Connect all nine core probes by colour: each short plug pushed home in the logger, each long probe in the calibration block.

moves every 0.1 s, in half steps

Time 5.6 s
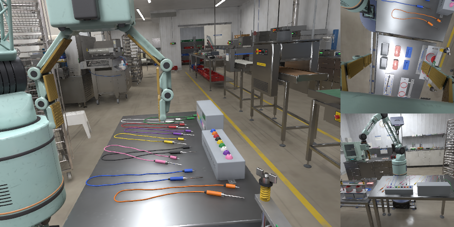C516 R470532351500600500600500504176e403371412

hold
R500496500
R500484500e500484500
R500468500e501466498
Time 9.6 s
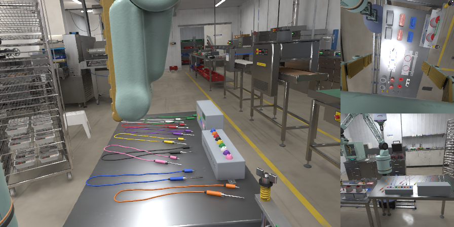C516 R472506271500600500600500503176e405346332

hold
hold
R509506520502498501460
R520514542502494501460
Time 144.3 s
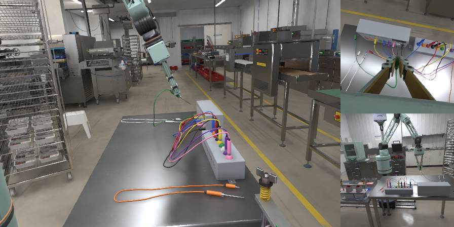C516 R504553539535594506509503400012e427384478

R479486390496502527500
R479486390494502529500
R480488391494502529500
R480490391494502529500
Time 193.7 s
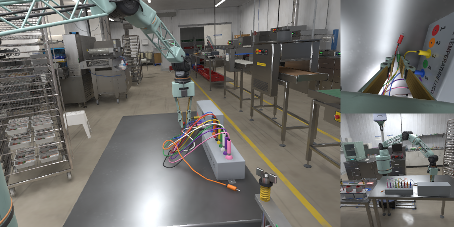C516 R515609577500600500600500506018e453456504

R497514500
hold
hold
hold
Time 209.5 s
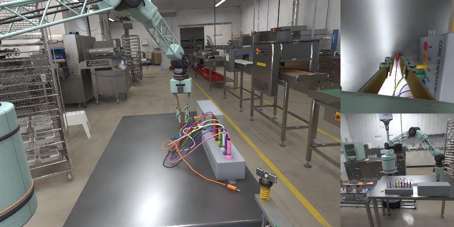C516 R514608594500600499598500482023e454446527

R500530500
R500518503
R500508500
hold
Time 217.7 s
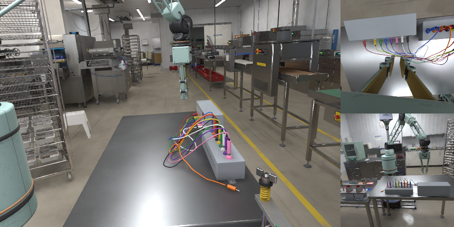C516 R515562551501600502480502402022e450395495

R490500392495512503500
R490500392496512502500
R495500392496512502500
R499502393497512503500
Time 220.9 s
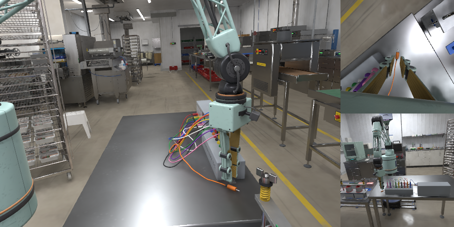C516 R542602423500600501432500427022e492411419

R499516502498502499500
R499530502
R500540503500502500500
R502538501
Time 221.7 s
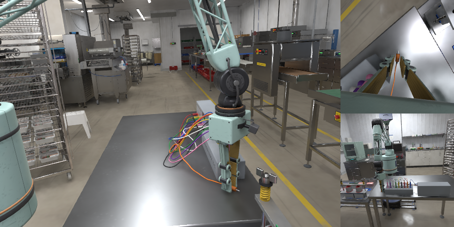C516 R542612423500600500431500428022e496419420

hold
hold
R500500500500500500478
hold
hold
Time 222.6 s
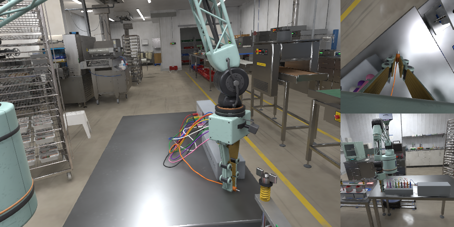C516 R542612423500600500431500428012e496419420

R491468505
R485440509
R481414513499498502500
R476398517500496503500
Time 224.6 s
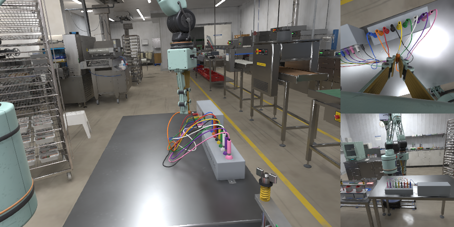C516 R511564493500600498461499408012e456379463

R475502606504488501500
R481500606504488501500
R490500608503488500500
R498500607503486500500
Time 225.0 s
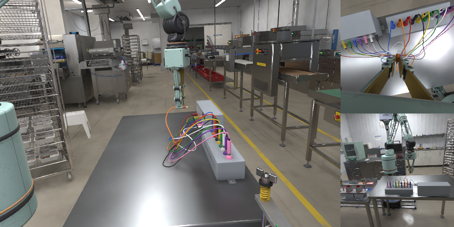C516 R508564516500600498469499405012e452382477

R507502609503486500500
R512502608504488501500
R514500607504488501500
R517500606504488498500
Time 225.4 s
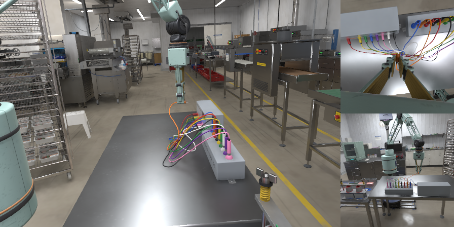C516 R510564539499600498479498402012e450390490

R518502608504488498500
R518502608504488498500
R519502606504488498500
R519500606504486498500
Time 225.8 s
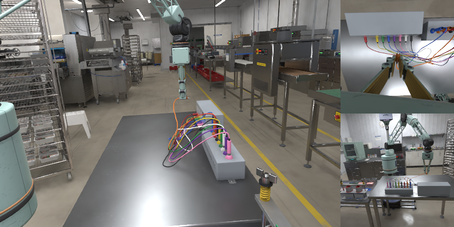C516 R514564563499600498488498401012e450400502

R518502608504486498500
R518514605504488498500
R519528600504488498500
R519552588505490497500
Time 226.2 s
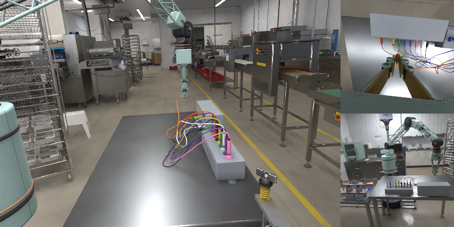C516 R518568585499600497498497400012e451416514

R517576568505492497500
R515594548505492497500
R514604530505494497500
R515604520
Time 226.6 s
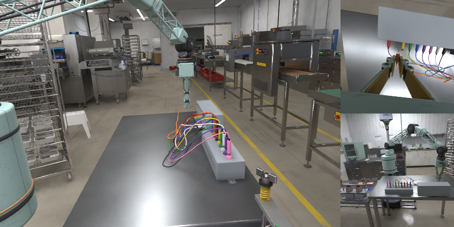C516 R521588595499600498503498400012e454436523

R517596517505498497500
R521572512
R523544506
R522518502
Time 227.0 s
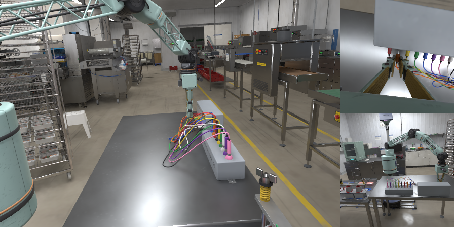C516 R525601597500600499503499400012e458451526

hold
hold
hold
hold
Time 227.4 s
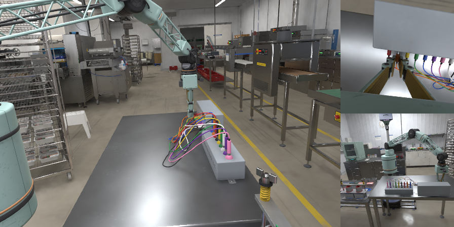C516 R526602597501600500503500400012e458451526

R506500499499500502500
R511500499
R516500500500500503500
R516500500
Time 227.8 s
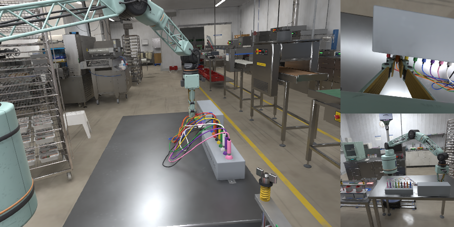C516 R528601597499600500503500400012e460454525

hold
hold
hold
R510502500
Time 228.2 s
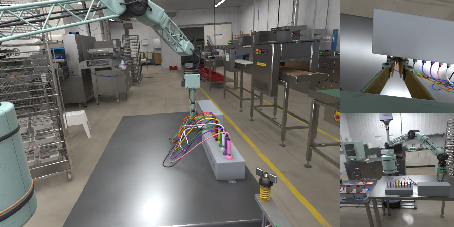C516 R529601597499600500503500400012e460455525

R518500500
R523500501
R523502501
hold
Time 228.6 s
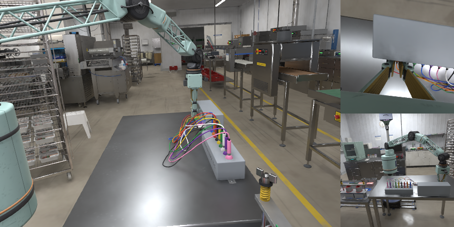C516 R531601597497600499503499400012e462458525

hold
R504502501
R498502499
R498500499
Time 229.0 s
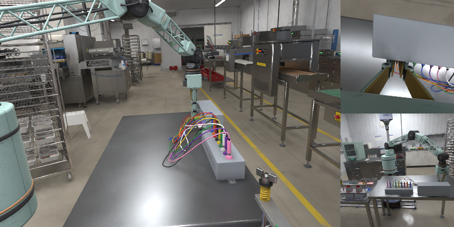C516 R531601597499600500503500400012e461456524

R498500499
hold
hold
R500500497500502500510
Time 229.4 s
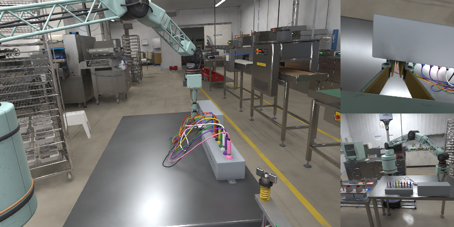C516 R531601597499600500503500400012e461456525

hold
R498500499500500500500
R500500500
R500490500
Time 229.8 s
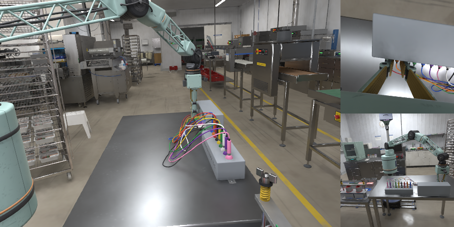C516 R531601597499600500503500400022e461456524

R497470500
R487446500
R473426499
R460418498
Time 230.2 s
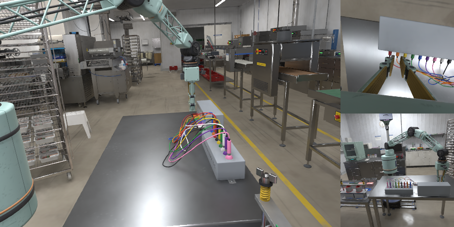C516 R527589597500600501503501400022e458445523

R452418499
R444424499497500500500
R440428498
R440432498
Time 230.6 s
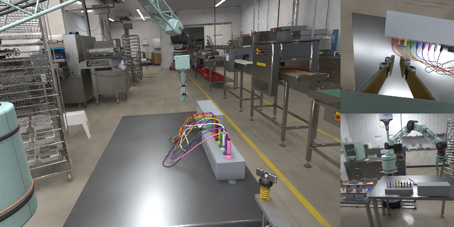C516 R515572597501600501503501400022e450426522

R444438499
R454452499
R468468498
R484484500
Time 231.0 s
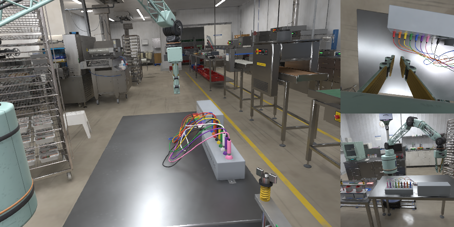C516 R506563596501600500503500400022e442414520

R494496501
hold
hold
hold
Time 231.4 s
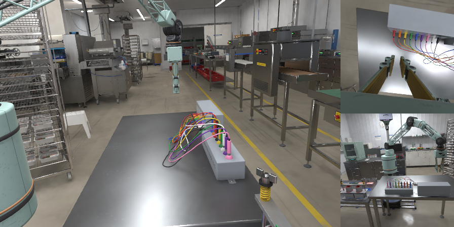C516 R506562596500600500503500400022e442414520

R504518498
R512534492
R536540478
R562530462
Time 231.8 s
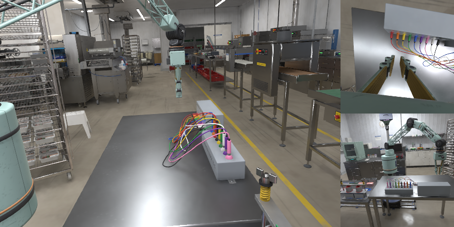C516 R511569593500600499503499400022e445418520

R575518455
R575518453
R564536457
R555556467
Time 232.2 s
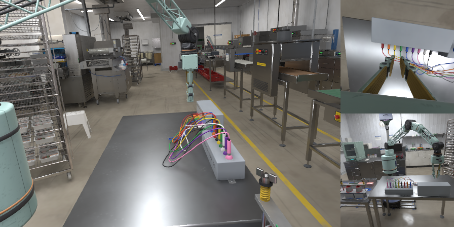C516 R526575583499600500503500400022e456424515

R539568478
R523568485
R512550492
R505532497
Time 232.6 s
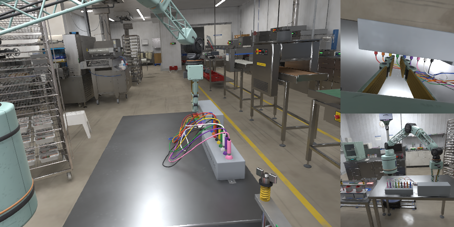C516 R531588580499600500503500400022e462434515

R501514498
hold
hold
hold
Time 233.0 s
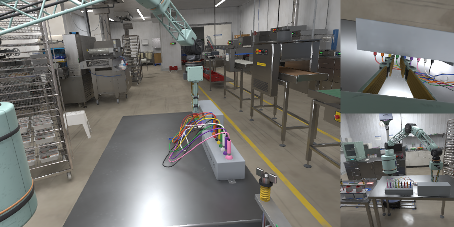C516 R531589580500600500503500400022e462435515

R499516502
R500534500
R500548500
R500550500
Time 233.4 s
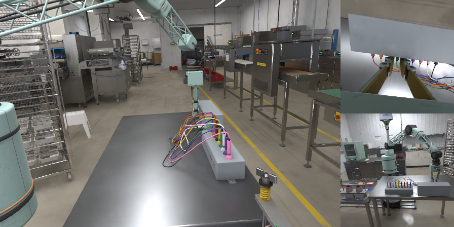C516 R531596580499600499503499400022e463440516

R500540500501500498500
R502526501
R500508500
hold
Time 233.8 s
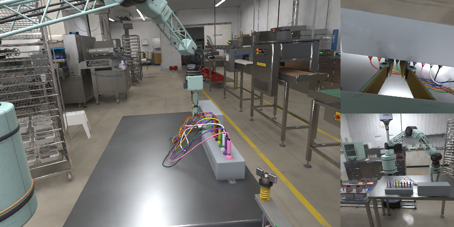C516 R531601580500600500503500400022e464444517

hold
R498500499
R500500500500500500478
R500500500
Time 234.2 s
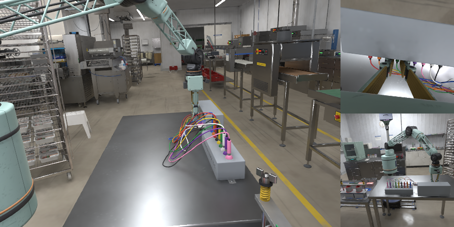C516 R531601580500600500503500400022e464443517

hold
hold
hold
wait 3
R506500499
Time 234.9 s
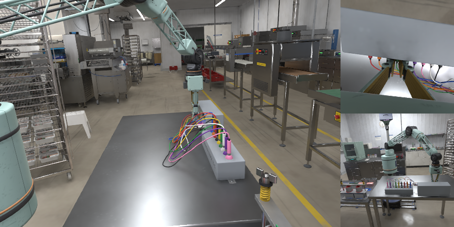C516 R531601580500600500503500400012e464443517

R510500500
R514500501
R519502502
R519502502
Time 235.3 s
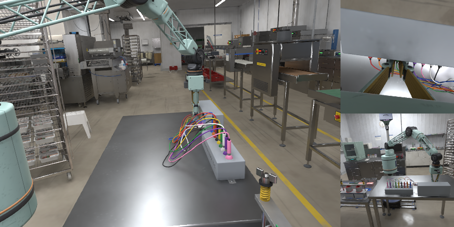C516 R531601580499600499503499400012e464445517

R516502503
R506502502
R499502502
R497502500
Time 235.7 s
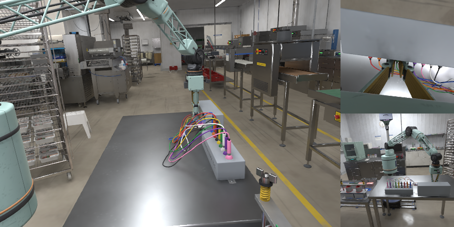C516 R531601580500600500503500400012e464444517

hold
hold
R500500500500500500510
hold
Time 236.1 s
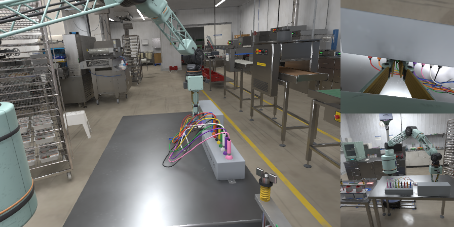C516 R531601580500600500503500400012e464443517

hold
R500500500
R498490499
R497470500
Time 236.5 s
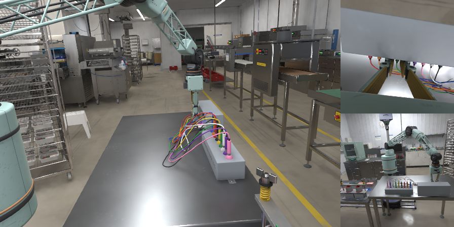C516 R531601580500600500503500400022e464443517

R487446500
R474426500
R462418500
R453418498
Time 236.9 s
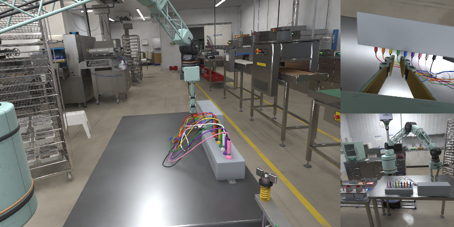C516 R526586580501600501503501400022e458429515

R446424497
R440428498
R439432499
R444438499
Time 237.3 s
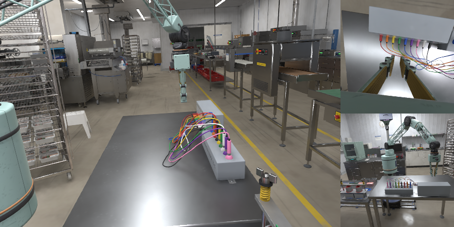C516 R514571580502600501503501400022e449411513

R454450499
R470468499
R484486500
R494496501
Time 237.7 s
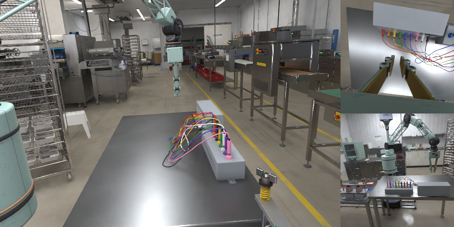C516 R506563580501600501503501400022e443404512

hold
R500500500
hold
hold
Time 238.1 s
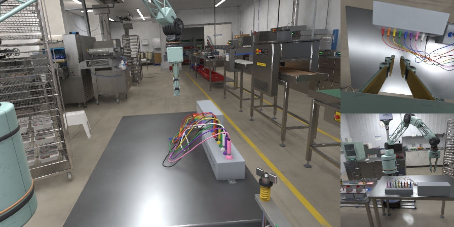C516 R506563580500600500503500400022e444404512

hold
hold
hold
hold
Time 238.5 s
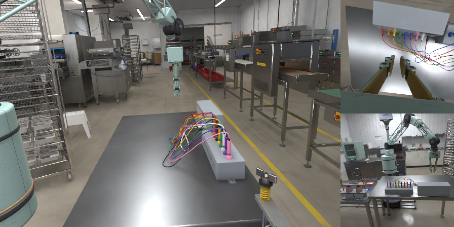C516 R506563580500600500503500400022e444404512

hold
hold
hold
hold
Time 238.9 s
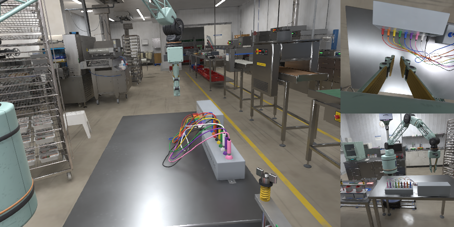C516 R506563580500600500503500400022e444404512

done
